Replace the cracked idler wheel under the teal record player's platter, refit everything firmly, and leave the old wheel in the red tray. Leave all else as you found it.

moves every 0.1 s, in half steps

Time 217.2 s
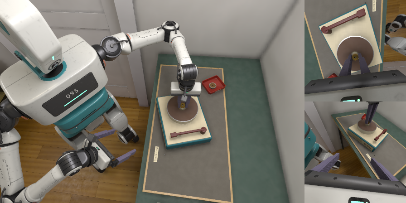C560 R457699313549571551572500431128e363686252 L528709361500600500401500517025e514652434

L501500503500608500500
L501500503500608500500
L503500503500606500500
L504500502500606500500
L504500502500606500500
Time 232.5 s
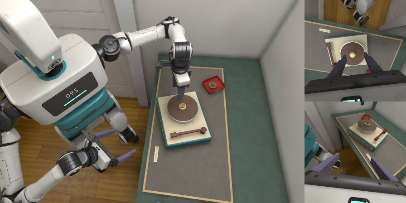C560 R457699313549571551572500431128e363686252 L520684365500600500481500598070e515646433

hold
hold
hold
hold
hold
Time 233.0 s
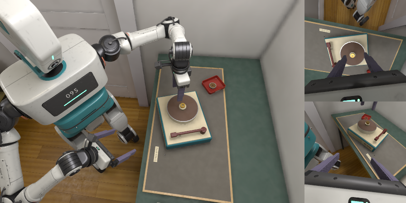C560 R457699313549571551572500431128e363686252 L520684365500600500481500598070e515646433

done
